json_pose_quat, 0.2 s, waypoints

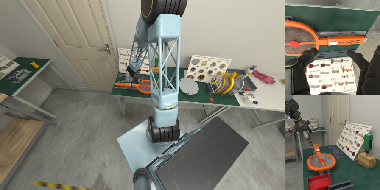R 632 -124 167, 41 -9 -91, 60 78 19, 88, tips 0 -57 176, 30 123 158, 0 54 178, -30 124 157. Camera 0 163 912, 47 -32 -82, -55 -83 0
{"arm": {"position": [0.632, -0.124, 0.167], "rotation": [0.211, 0.332, 0.919, 0.026], "gripper": 0.088, "thumb": [0.000, -0.057, 0.176], "index": [0.030, 0.123, 0.158], "middle": [0.000, 0.054, 0.178], "ring": [-0.030, 0.124, 0.157]}}

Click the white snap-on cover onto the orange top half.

{"done": true}
